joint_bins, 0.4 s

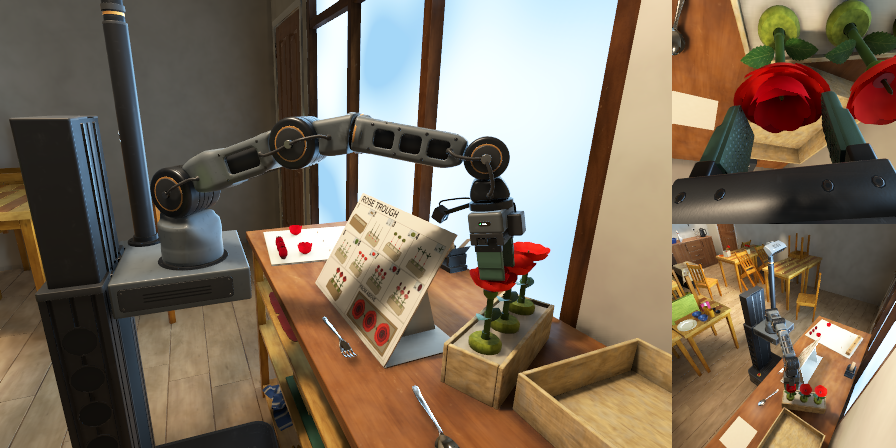R joints 40 62 37 -3 70 15, 564 -439 238, 12 -17 -98, 81 58 0, 62. Torso joints 577. Base. Camera 91 -939 500, 32 90 -28, 94 -33 0

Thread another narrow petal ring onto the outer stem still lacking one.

121 98 153 127 137 141 185 128 128 128 128
